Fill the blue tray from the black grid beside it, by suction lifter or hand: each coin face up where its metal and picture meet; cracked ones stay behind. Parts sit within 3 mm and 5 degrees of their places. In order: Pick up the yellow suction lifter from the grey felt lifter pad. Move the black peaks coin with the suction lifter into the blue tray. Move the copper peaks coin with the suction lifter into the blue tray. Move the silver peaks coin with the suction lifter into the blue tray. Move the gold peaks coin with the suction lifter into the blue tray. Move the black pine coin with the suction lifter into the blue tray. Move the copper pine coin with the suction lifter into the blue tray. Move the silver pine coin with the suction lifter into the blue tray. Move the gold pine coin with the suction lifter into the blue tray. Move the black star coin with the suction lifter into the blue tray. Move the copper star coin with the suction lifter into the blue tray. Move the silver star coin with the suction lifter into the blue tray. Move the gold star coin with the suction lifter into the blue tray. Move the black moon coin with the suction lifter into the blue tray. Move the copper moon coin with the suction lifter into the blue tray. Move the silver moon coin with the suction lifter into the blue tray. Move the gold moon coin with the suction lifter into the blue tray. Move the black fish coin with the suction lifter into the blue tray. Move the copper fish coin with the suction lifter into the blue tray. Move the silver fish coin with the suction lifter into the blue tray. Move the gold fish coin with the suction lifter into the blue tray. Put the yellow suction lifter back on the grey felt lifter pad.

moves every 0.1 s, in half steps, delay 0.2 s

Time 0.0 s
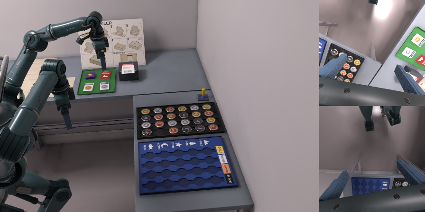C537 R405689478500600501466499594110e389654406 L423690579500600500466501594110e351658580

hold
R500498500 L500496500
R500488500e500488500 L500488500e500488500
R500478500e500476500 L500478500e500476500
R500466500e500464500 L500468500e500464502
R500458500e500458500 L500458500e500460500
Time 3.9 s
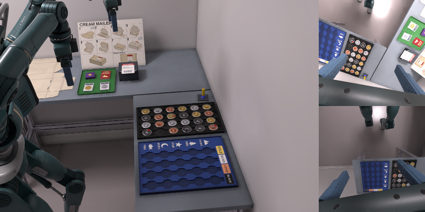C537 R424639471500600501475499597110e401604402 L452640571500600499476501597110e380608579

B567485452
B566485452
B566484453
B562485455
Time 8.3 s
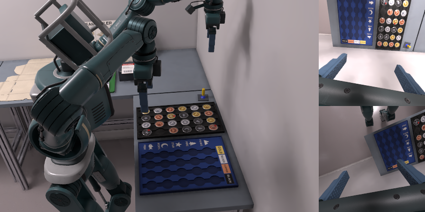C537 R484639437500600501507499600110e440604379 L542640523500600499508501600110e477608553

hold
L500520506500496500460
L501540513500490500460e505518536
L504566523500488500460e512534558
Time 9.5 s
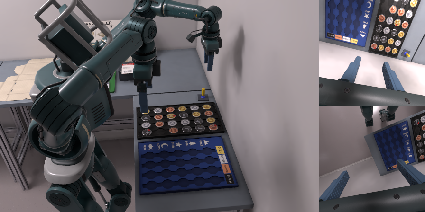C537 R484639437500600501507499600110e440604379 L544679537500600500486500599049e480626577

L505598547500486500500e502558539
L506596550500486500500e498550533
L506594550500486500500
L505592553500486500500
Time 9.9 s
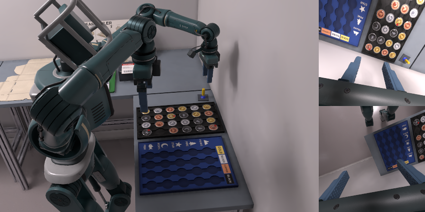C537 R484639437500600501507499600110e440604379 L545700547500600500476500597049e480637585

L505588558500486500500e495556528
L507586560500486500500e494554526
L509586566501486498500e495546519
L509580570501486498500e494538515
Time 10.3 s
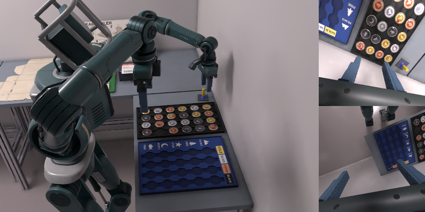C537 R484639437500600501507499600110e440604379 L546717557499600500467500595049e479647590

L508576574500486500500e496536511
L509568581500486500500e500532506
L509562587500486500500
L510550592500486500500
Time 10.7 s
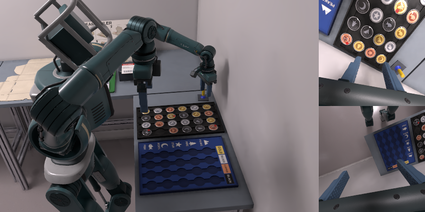C537 R484639437500600501507499600110e440604379 L547734573500600500458500591049e479655592

L510540596500486500500
L509526598500486500500
L511516594500486500500
L510508575501488498500
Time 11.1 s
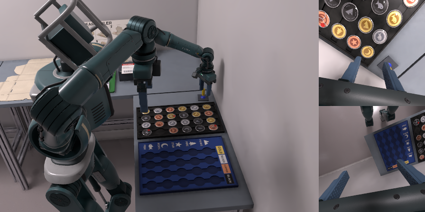C537 R484639437500600501507499600110e440604379 L549744593499600500449500586049e480663592

L508504552501488498500
L502500529
L501500509
hold
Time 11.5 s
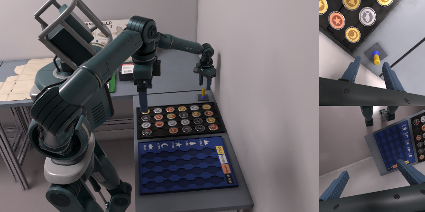C537 R484639437500600501507499600110e440604379 L551745607500600499441500581049e482667590

hold
hold
L497514507
L495530513500500500490
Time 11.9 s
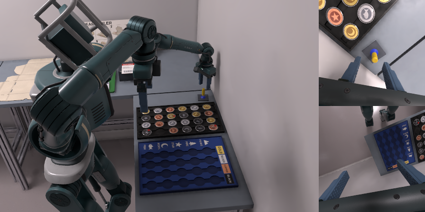C537 R484639437500600501507499600110e440604379 L551745607500600500441500581049e482667590

L496542511
L500546504500500500484
L500542500
L501536498
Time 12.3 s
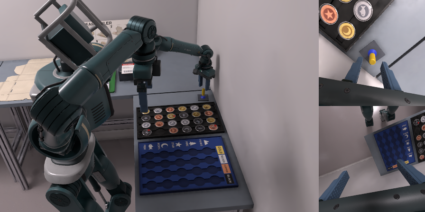C537 R484639437500600501507499600110e440604379 L550752609500600500441500581035e483672588

L500524500
L500514500
L499506502
hold
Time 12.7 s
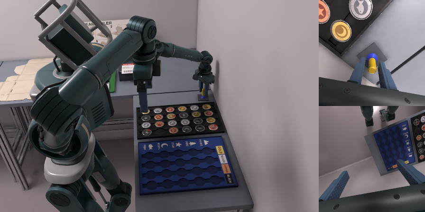C537 R484639437500600501507499600110e440604379 L550759609500600500441500581030e484676585

hold
L502500501500500500470
hold
hold
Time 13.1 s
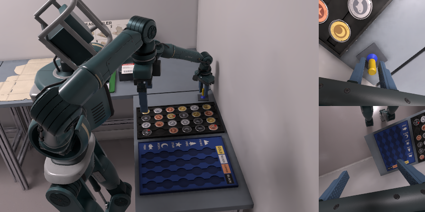C537 R484639437500600501507499600110e440604379 L550759609500600500441500581030e484677585

hold
hold
hold
hold
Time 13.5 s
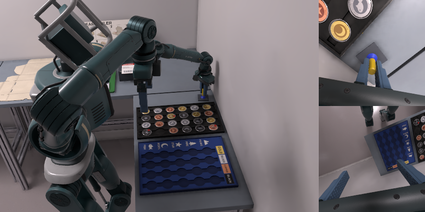C537 R484639437500600501507499600110e440604379 L551759609500600500441500581014e485677585

hold
L500478500
L499460497500498500500
L496462483500488500500
L492480465500476500500e487462523
L487490444500468500500
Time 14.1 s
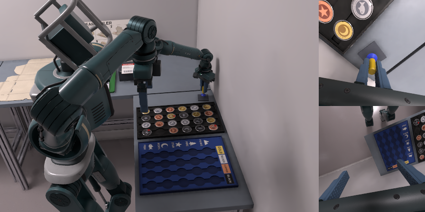C537 R484639437500600501507499600110e440604379 L550753608500600500438500579014e482672589

L483494429499464502500
L482494418500464500500e482482519
L481496416500464500500e488486515
L482498414500462500500e494484504
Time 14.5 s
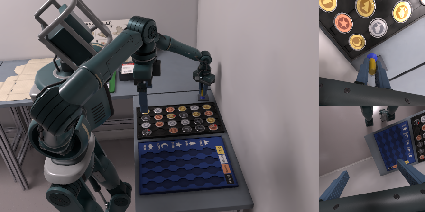C537 R484639437500600501507499600110e440604379 L547752594500600500421500561014e479665593

L481500411500462500500
L483500412500462500500e506496496
L480504413500462500500e507502494
L481504416498462499500
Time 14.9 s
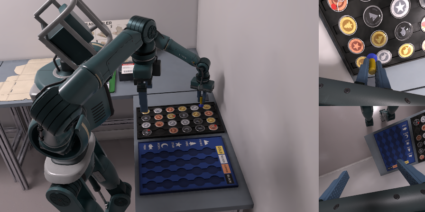C537 R484639437500600501507499600110e440604379 L543752575500600501407500537014e478662593

L483506423498464499500
L487508439500466500500
L490510453500470500500
L495508474500482500500
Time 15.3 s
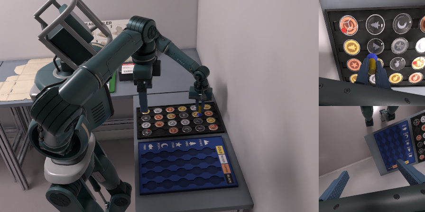C537 R484639437500600501507499600110e440604379 L540753559500600500401500512014e481662591

hold
hold
hold
L495512502
L492524503
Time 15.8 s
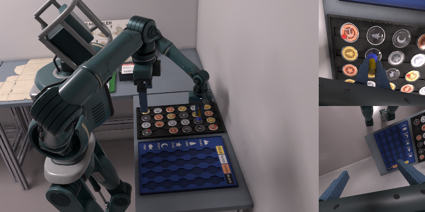C537 R484639437500600501507499600110e440604379 L539754556500600500400500504014e482662590

L495524502
L500516500
hold
hold
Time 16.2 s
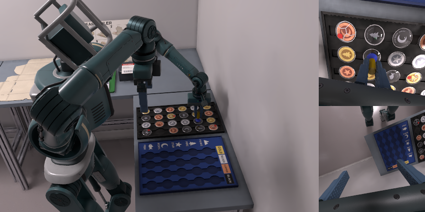C537 R484639437500600501507499600110e440604379 L538757556500600500400500504014e482664589

hold
L500506500
L500502500
L500500500
L500500500
L500496500
L500494500
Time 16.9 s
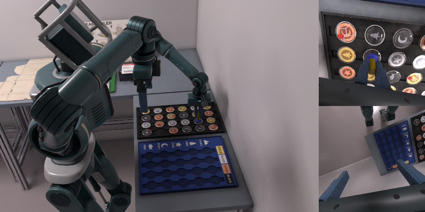C537 R484639437500600501507499600110e440604379 L538757556500600500400500504014e482664590

L500488500
L500482496
L501482481500508500500
L504486461500518500500
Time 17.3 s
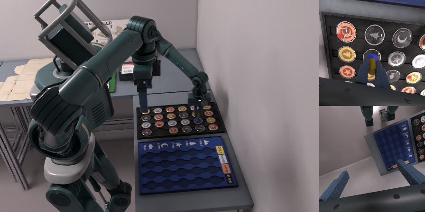C537 R484639437500600501507499600110e440604379 L538756556500600500400500504014e482663590

L508490435500524500500e528490466
L511490416500526500500
L510492403500528500500
L511492399500528500500
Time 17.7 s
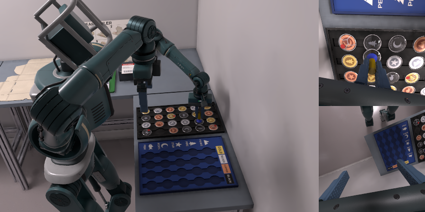C537 R484639437500600501507499600110e440604379 L539753546500600500402500517014e487661584

L512494397500528500500
L512496397500528500500
L510498397500528500500
L513496395498528499500
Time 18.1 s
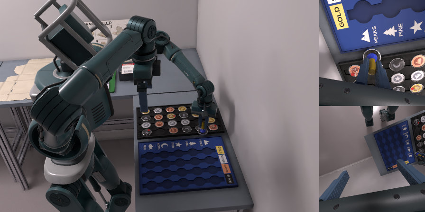C537 R484639437500600501507499600110e440604379 L542752522500600501408500540014e495663570

L513496395498528499500
L512498397500526500500e524510411
L510498397500526500500e518510408
L510500397500528500500e513518404
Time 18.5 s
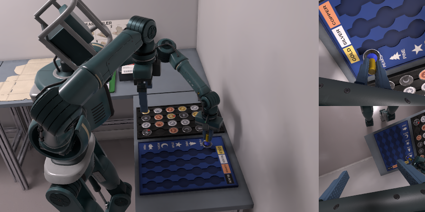C537 R484639437500600501507499600110e440604379 L544751503500600500417500555014e501665553

L511502399500528500500e505522405
L511502399498528499500
L510502401498528499500
L510506407500528500500
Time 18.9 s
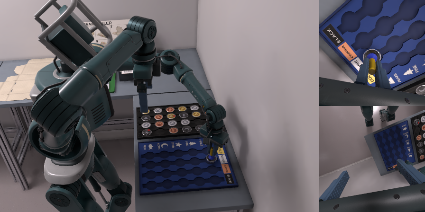C537 R484639437500600501507499600110e440604379 L547751481499600500430499571014e502669533

L509506426501524498500
L507508449501520498500
L504504474500514500500
L502502490
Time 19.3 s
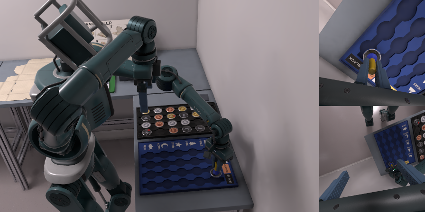C537 R484639437500600501507499600110e440604379 L548752463500600500444500583014e498675513

hold
hold
L494504500
L487510499
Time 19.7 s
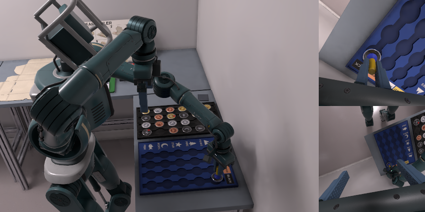C537 R484639437500600501507499600110e440604379 L549753461499600500448500586014e497676511

L491512501
L497512501
L500512500
L500512500
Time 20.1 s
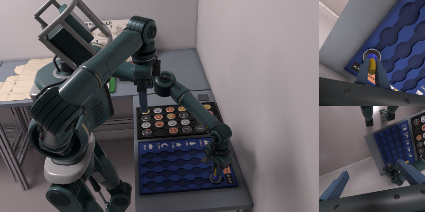C537 R484639437500600501507499600110e440604379 L547755461499600500448500585014e497677512

L500512500
L500512500498500499500
L501506503488500498500
L500502506477500498500
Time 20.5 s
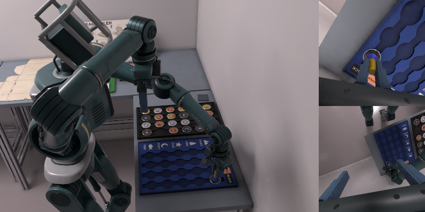C537 R484639437500600501507499600110e440604379 L547757461499600500448500585014e496679511

L499502508470500499500
L499502508468500498500
L500502506479500498500
L499502504
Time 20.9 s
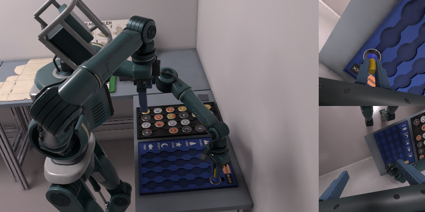C537 R484639437500600501507499600110e440604379 L547757462502598481448517584014e501677527

hold
hold
L498494499
L497486503
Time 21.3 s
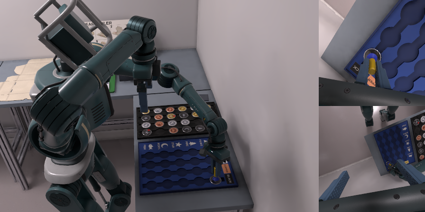C537 R484639437500600501507499600110e440604379 L547757462502597477448520583014e501677530

L491482518502498501500
L481486538504496501500
L469490559506496500500
L460492577508496501500
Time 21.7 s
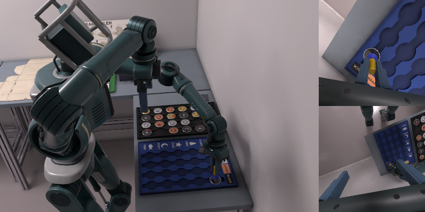C537 R484639437500600501507499600110e440604379 L546754465502598479447519583014e502674535

L453494587507496503500e495462586
L451494593507498503500
L451496595507498503500
L451498593508496501500
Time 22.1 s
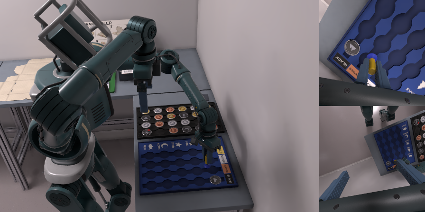C537 R484639437500600501507499600110e440603379 L537753481502599484445515582014e501667552

L451498593506496500500
L451498593506496502500
L451500595507496503500
L449500592508496501500e460478570
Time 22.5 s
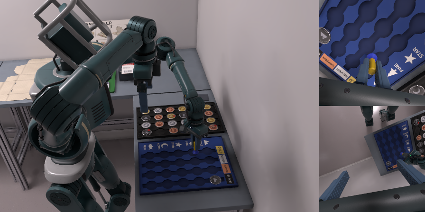C537 R484639437500600501507499600110e440604379 L526752501502599488443511581014e495662570

Re499506502 L449502594508496501500e457480567
L451502593507496503500e448494572
L455502590507496503500e441510574
L454508585508496501500
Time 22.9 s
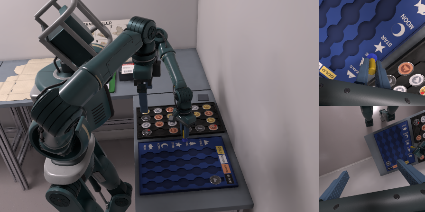C537 R484639437501600501507499600110e440604379 L514752523501600494440506580014e485659586

L465506568508496501500
L475506548508498501500e466510532
L488504525
L496502509
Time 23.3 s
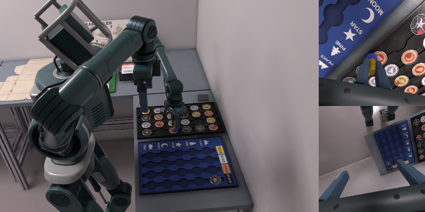C537 R484639437500600501507499600110e440604379 L507753537500600499438501579014e475662597

hold
hold
L500510500
L499520502
L499522502
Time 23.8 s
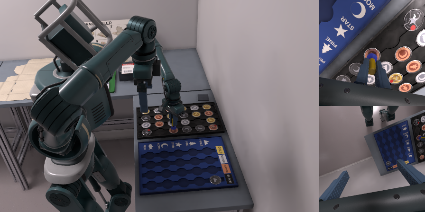C537 R484639437500600501507499600110e440604379 L506754539500600500438500579014e474663597

L500516500
hold
hold
hold
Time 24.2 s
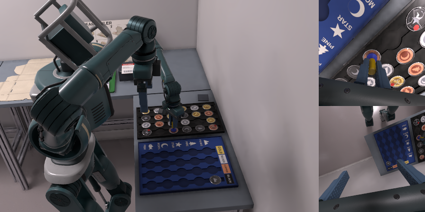C537 R484639437500600501507499600110e440604379 L506757539500600500438500579014e475664597

L500500500
L500498500
L500496500
L500494500
L500488500
L501482496
L511482483
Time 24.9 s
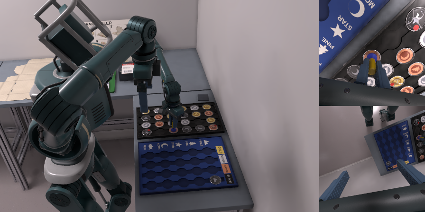C537 R484639437500600501507499600110e440604379 L506757540500600500438500579014e474664597

L522486466
L535488443
L544490425
L553492413500502500500e563498426
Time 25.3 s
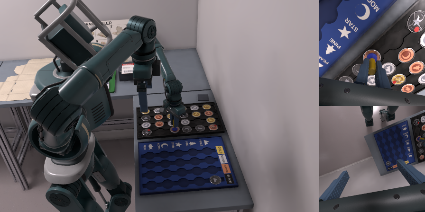C537 R484639437500600501507499600110e440604379 L509753534500600500438500579014e480663592

L554492410e562500419
L557492408e553504418
L554496410498502499500e547508413
L554500411
